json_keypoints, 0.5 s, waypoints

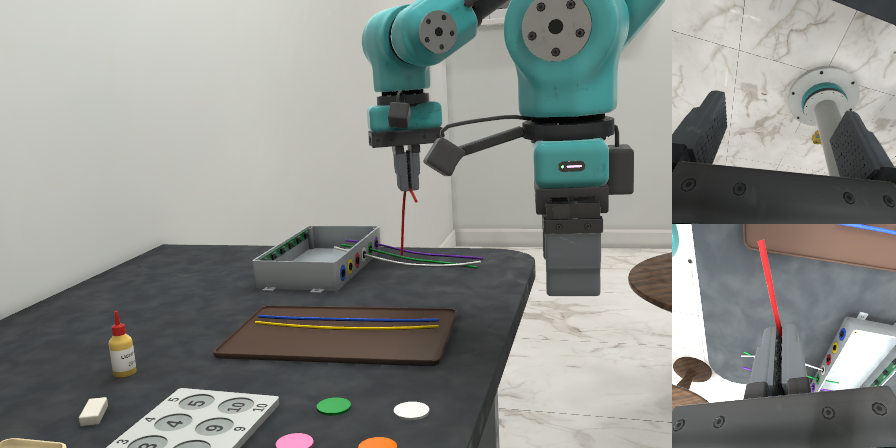R 731 17 175, -1 4 -100, 96 28 0, 3. L 541 409 170, 0 0 -100, 0 -100 0, 94. Camera 573 1047 350, 24 -95 -21, -97 -23 -8
{"right": {"points": [732.3, 11.9, 295.2, 720.1, 13.3, 175.3, 742.2, 19.7, 175.4]}, "left": {"points": [541.0, 409.0, 289.7, 541.0, 351.8, 169.7, 541.1, 465.8, 169.6]}}

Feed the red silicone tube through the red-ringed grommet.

{"right": {"points": [699.7, -67.5, 272.8, 697.6, -54.6, 153.1, 712.9, -67.4, 153.1]}, "left": {"points": [540.9, 409.0, 289.7, 541.0, 352.0, 169.7, 541.1, 466.0, 169.7]}}
